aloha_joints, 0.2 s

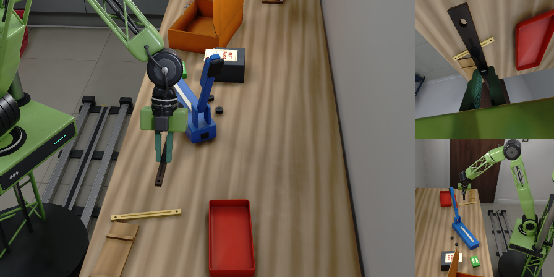R joints -8 21 117 -35 41 -81, 724 4 155, 16 -36 -92, 90 43 -1, 15. Torso joints 541. Base. Camera 1395 -842 1088, -42 66 -62, 85 53 -2
[-0.144, 0.364, 2.047, -0.616, 0.710, -1.406, 0.15, 0.541, 0.000, 0.000, 0.000]

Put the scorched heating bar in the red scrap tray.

[-0.120, 0.437, 1.952, -0.625, 0.703, -1.460, 0.08, 0.541, 0.000, 0.000, 0.000]
